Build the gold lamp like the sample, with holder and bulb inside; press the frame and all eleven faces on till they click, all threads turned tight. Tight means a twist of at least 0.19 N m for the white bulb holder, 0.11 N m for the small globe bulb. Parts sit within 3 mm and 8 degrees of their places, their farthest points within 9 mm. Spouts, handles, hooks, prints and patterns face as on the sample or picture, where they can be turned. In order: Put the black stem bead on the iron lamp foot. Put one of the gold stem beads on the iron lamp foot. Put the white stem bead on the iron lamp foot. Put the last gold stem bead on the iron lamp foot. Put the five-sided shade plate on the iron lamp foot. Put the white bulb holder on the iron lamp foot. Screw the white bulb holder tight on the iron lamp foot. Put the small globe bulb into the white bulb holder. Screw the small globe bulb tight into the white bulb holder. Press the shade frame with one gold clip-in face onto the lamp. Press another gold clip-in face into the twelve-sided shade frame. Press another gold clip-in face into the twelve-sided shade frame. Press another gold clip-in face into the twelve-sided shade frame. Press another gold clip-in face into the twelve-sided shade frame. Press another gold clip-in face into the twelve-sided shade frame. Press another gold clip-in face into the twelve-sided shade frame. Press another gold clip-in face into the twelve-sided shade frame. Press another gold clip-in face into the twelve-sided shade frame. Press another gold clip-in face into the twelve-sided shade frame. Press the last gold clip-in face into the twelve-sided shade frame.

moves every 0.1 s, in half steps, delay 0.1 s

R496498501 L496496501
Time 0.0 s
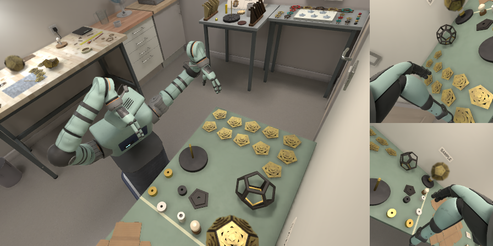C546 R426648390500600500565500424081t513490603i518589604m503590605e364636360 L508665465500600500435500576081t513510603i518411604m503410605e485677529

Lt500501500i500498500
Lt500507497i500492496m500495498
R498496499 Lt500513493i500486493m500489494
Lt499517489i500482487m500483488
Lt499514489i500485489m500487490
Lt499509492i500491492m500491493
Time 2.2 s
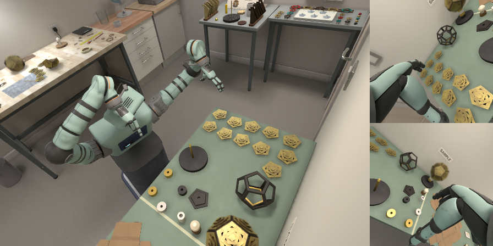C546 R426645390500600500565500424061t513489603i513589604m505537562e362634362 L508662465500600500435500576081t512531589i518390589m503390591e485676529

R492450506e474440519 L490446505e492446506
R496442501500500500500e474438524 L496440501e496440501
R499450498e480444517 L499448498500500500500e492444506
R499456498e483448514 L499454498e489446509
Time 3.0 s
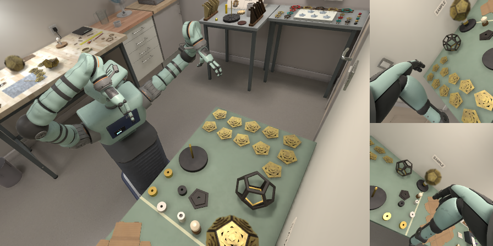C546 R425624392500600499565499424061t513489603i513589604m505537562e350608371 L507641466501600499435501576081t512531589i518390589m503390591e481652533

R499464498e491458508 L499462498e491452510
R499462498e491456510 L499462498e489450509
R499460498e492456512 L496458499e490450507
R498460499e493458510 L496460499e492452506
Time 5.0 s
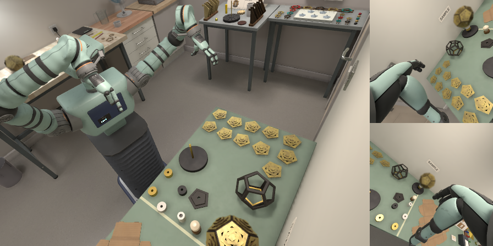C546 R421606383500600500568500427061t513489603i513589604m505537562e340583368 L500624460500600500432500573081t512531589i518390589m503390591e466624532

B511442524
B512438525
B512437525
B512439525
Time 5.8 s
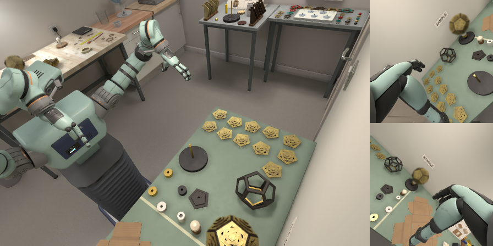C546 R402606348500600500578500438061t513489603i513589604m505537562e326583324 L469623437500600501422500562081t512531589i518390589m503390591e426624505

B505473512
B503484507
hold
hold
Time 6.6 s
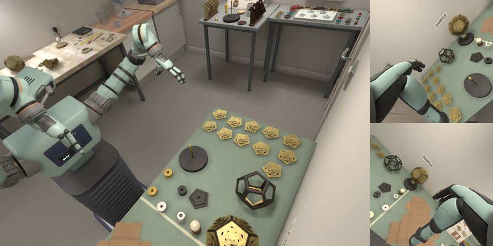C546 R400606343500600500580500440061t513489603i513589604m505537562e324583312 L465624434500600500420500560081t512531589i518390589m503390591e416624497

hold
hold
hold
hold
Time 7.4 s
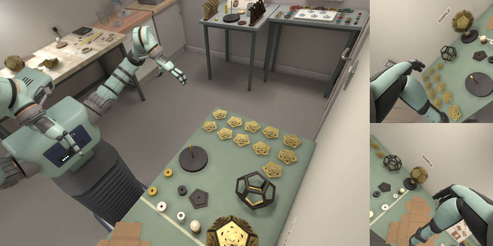C546 R400606342500600500580500440061t513489603i513589604m505537562e323583312 L466627435499600500415499553081t512531589i518390589m503390591e416625498

L530574525495456503500e510556515
L532586513493454502500e516564509
L527594493492456500500e520566502
L520594468488462497500e528568489
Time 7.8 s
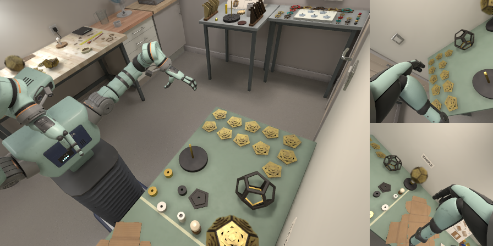C546 R400606343500600500580500440061t513489603i513589604m505537562e323583312 L474645439498600495402499521081t512531589i518390589m503390591e418637501

L511586447487470494500e535568479
Re500500500 L501574434487478494500e536562471
L492556427485486494500e535554464
L489540432486492492500e528540469
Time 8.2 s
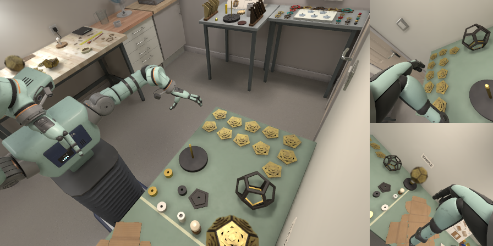C546 R400606342500600500580500440061t513489603i513589604m505537562e323583312 L476664426503599485400504500081t512531589i518390589m503389591e425651497

L486524448490496493500e519526476
L488510469495498496500e513516485
L493502488e506510493
L496498499498500499500e501508498
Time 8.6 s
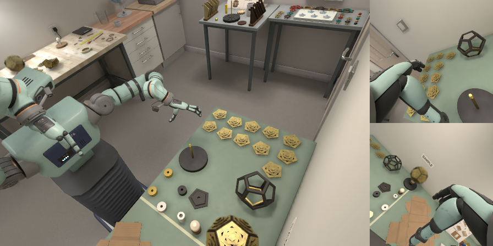C546 R400606342500600500580500440061t513489603i513589604m505537562e323583312 L475669416508598479400508497081t512531589i518390589m503389591e430656491

hold
hold
L498496499
hold
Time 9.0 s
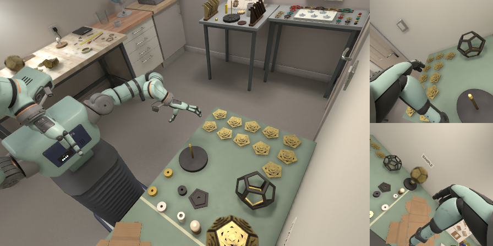C546 R400606342500600500580500440061t513489603i513589604m505537562e323582312 L475669416508597479400508497081t512531589i518390589m503389591e430657491

L498498499t500495505i500506505m500505505
L498500499t500490508i500511509m500511509
L501510498t500489508i500512509m500512509
L502522492498500501500i500512508m500513508
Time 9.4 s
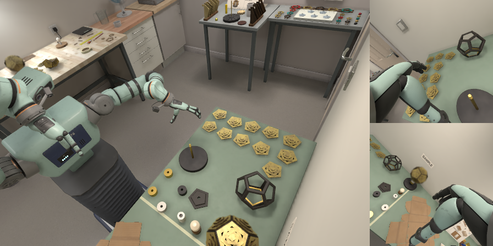C546 R400606342500600500580500440061t513489603i513589604m505537562e323582312 L475670416508597479400508497081t513525595i518397595m503396597e430657491

L503534484t500495503i500513507m500512507
L503544476498500499500t500496502i500512506m500512505e508544479
L499550466496498501500t500495503i500511504m500512503e510552474
L493548458494498500500t500494503i500510502m500511501
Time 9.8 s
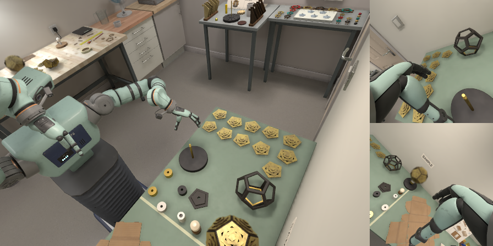C546 R400606342500600500580500440061t513489603i513589604m505537562e323583312 L476679411507597477400507496081t513517599i518411604m503411605e431664489

L488544457494498500500t500493504i500509501m500512500
L484540454493498502500t500493503m500506500
L483536451493498502500t500490502i500505500m500505500
L481536451491496502500t500489501i500505500m500504500
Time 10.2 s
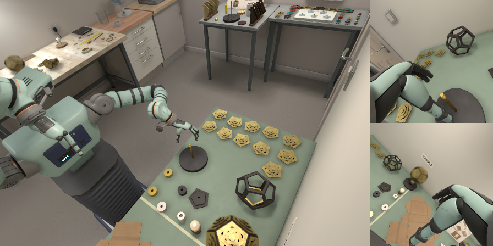C546 R400606342500600500580500440061t513489603i513589604m505537562e323583312 L474690401506596472400505494075t512510603i518422605m503423605e433673482

L481534451491494502500t500489501m500503500
L479532450491494502500t500495500
L477530450491494502500t500495500i500501500
L476528447491494502500t500490501i500506500m500504500
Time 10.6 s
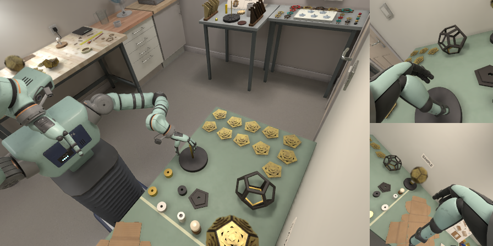C546 R400606342500600500580500440061t513489603i513589604m505537562e323583312 L470698390506594467401503489060t513499605i518426605m503426605e434681473

L476528447491494502500t500498500i500501500m500501500
L475528449494494500500t500493500i500505500m500502500
L473526448494496500500t500502499i500497500m500498500
L474526447494496500500
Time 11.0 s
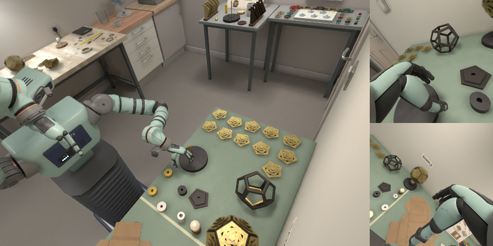C546 R400606342500600500580500440061t513489603i513589604m505537562e323583312 L465705378507592462401501485051t513492605i518430605m504428605e434689463

L476526447496496501500
L477526450498496501500i500499500
L482522461498498501500
L490516478
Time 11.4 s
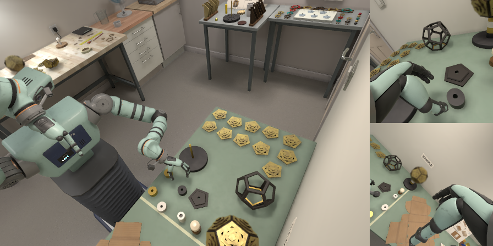C546 R400606342500600500580500440061t513489603i513589604m505537562e323583312 L461712366507591460402500482056t513495604i518426605m503426605e433695452

L495508490498500499500
hold
hold
hold
hold
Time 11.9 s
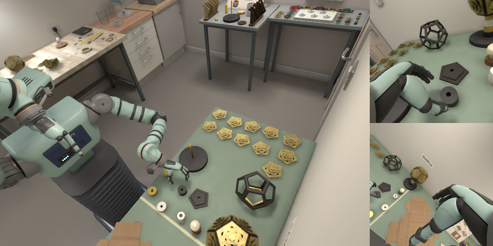C546 R400606342500600500580500440061t513489603i513589604m505537562e323583312 L460714364507591459402500482056t513495604i518426605m503426605e432697449

hold
L496494499
L496492501
hold
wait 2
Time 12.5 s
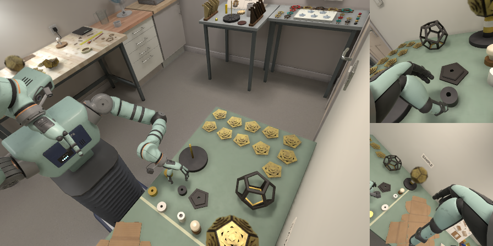C546 R400606342500600500580500440061t513489603i513589604m505537562e323583312 L460713364507591458402500482056t513495604i518426605m503426605e432697449

L499506496
L501518490
L504530485
L505538483501498498500
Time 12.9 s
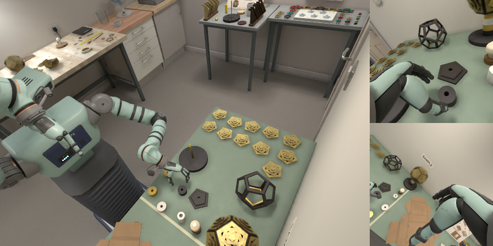C546 R400606342500600500580500440061t513489603i513589604m505537562e323583312 L460716363507591459402500482056t513495604i518426605m503426605e431697449

L503538482
L503532484
L501524488
L500516494
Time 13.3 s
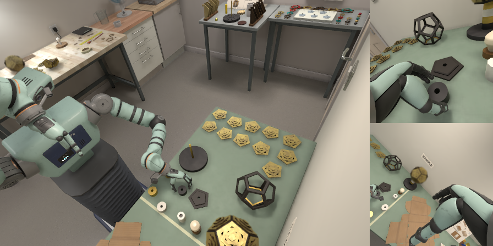C546 R400606342500600500580500440061t513489603i513589604m505537562e323583312 L462725359508591459402500481056t513495604i518426605m503426605e430699446

L499506498
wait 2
Lt500496500i500502500m500503500
Lt500493500i500504500m500505500
Li500504500m500505500
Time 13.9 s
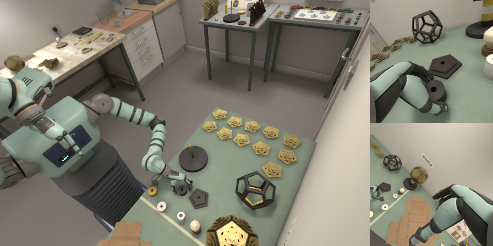C546 R400606342500600500580500440061t513489603i513589604m505537562e323583312 L462727358508591459402500481053t513493604i518427605m504428605e429700445

Lt500494500i500505500m500505500
Lt500496500i500505500m500505500
Lt500496500i500505500m500505500
Lt500497500i500505500m500505500
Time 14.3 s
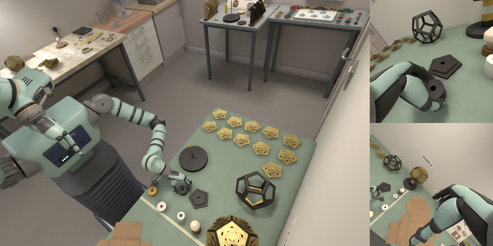C546 R400606342500600500580500440061t513489603i513589604m505537562e323583312 L462727358508591459402500481041t513487604i518433605m504434605e429700445

Lt500496500i500505500m500505500
Lt500501500i500505500m500499500
Lt500498500i500501500m500501500
Lt500493499i500503499m500502499
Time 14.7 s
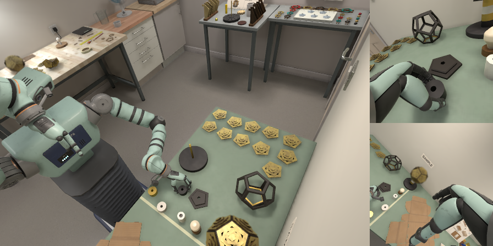C546 R400606342500600500580500440061t513489603i513589604m505537562e323583312 L462727358508591459402500481038t513487604i518437606m504436606e429700445

Lt501490499i500504499m500504499
Lm500503499
Li500505499m500504499
Lt500492499
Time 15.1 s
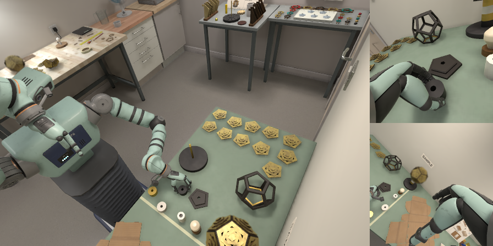C546 R400606342500600500580500440061t513489603i513589604m505537562e323583312 L462727358508591459402500481036t513485604i518437605m504436605e429700445

hold
hold
L498490499
L498482501
L500460513500502500500e514484508
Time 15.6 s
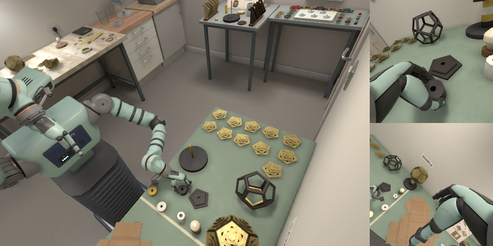C546 R400606342500600500580500440061t513489603i513589604m505537562e323583312 L462726358508591459402500481036t513486604i518438605m503437605e430700445

L505438526500506500500
L511426547500512500500
L518422566500516500500
L521424577500520500500
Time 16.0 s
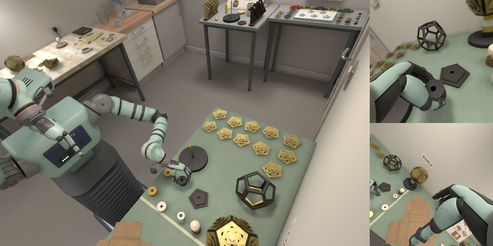C546 R400606342500600500580500440061t513489603i513589604m505537562e323583312 L464712366506591458401500487036t513486604i518438605m503437605e433695451

L522426581500522500500
L524428582502520501500
L523430584502516501500
L523432586500510500500
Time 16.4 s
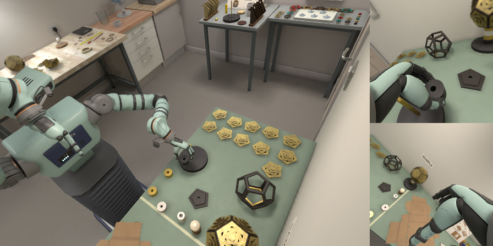C546 R400606342500600500580500440061t513489603i513589604m505537562e323583312 L469697384499591458400500503036t513486604i518438605m503437605e435682471

L523434586500506500500
L520446583
L518462574
L511482547
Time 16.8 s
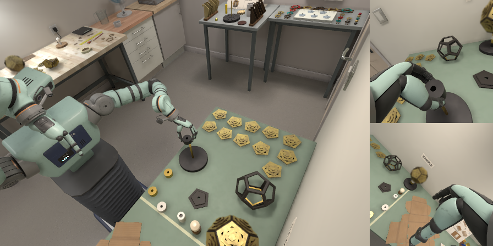C546 R400606342500600500580500440061t513489603i513589604m505537562e323583312 L474684403497591458400500507036t513486604i518438605m503437605e429669489

L503500518
hold
L498500499
hold
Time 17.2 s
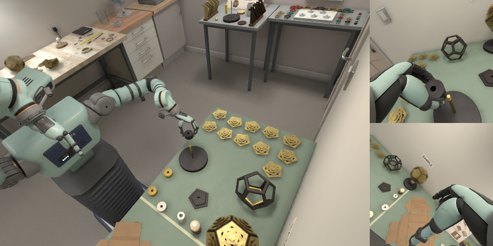C546 R400606342500600500580500440061t513489603i513589604m505537562e323583312 L476684407497591458400500507036t513486604i518438605m503437605e426667493

hold
hold
hold
L496502493
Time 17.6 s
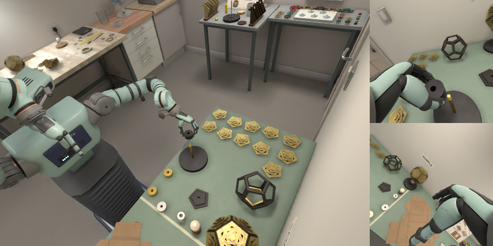C546 R400606342500600500580500440061t513489603i513589604m505537562e323583312 L476684407497591458400500507036t513486604i518438605m503437605e426667493

L496506486
L496512478
L495518474502500499500
L494522479
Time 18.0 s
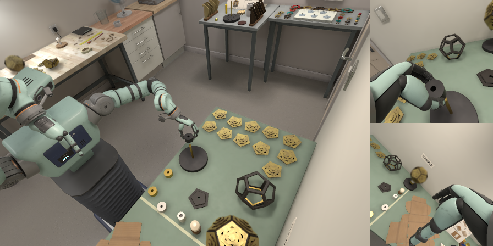C546 R400606342500600500580500440061t513489603i513589604m505537562e323583312 L476687404497591458400500507036t513486604i518438605m503437605e428669491

L495524488
L497520497
L498516501
L496512501
